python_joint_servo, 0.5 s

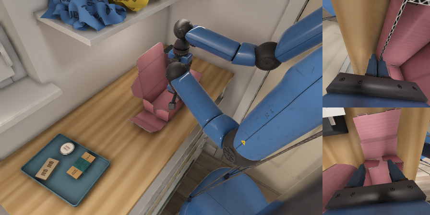R joints -19 25 73 0 -100 -84, 549 -48 77, -4 -1 -100, -97 -24 4, 64. L joints -16 3 94 23 -85 -60, 456 17 43, 9 -43 -90, 97 23 -1, 7. Torso joints 738. Base. Camera 93 560 674, 45 -51 -73, -70 -71 6
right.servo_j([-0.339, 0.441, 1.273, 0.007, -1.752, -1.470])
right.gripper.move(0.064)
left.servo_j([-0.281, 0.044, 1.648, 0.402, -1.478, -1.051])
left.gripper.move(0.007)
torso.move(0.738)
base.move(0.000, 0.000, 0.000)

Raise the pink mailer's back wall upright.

right.servo_j([-0.343, 0.354, 1.352, 0.001, -1.709, -1.460])
right.gripper.move(0.066)
left.servo_j([-0.281, 0.053, 1.643, 0.402, -1.481, -1.041])
left.gripper.move(0.000)
torso.move(0.737)
